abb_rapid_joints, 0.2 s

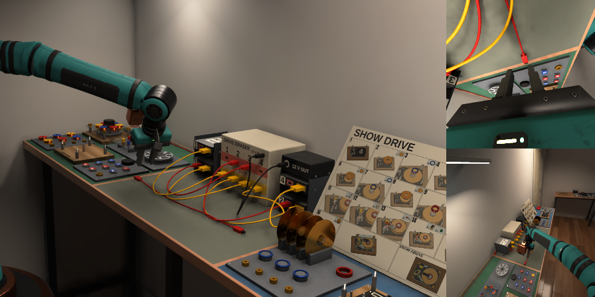R joints 59 2 104 22 91 -130, 412 -430 70, 17 43 -89, -93 37 0, 30. Camera -761 -1619 576, 77 58 -27, 61 -79 3
MoveAbsJ [59.2,2.3,104.0,21.7,90.8,-130.4], vmax, fine, tool0;
g_MoveTo 30.3;

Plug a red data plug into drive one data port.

MoveAbsJ [58.0,1.7,105.9,19.9,91.0,-134.6], vmax, fine, tool0;
